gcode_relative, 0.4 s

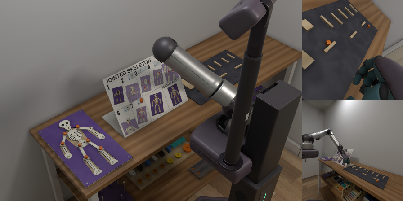R 422 -229 78, -1 0 -100, 13 -99 -1, 12, tips 17 28 106, 18 67 108, 6 43 74, -10 41 66, -21 39 59. Base. Camera -569 975 1364, 57 -49 -66, -65 -76 0

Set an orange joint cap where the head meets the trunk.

G91 G1 X58.8 Y-60.1 Z-19.5 A0.0 B0.1 C-9.3 S12.3
